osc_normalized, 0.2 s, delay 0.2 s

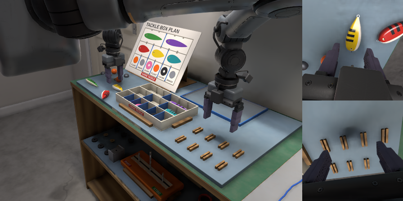R 447 -297 97, 0 0 -100, 1 -100 0, 93. L 410 284 65, 0 0 -100, -100 0 0, 52. Base. Camera -153 -692 510, 56 70 -45, 78 -62 1

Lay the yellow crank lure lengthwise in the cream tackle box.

[0.000, 0.000, 0.000, 0.000, 0.000, 0.000, -0.97, 0.002, -0.001, -0.081, 0.000, 0.000, 0.000, -0.11, 0.000, 0.000, 0.000]
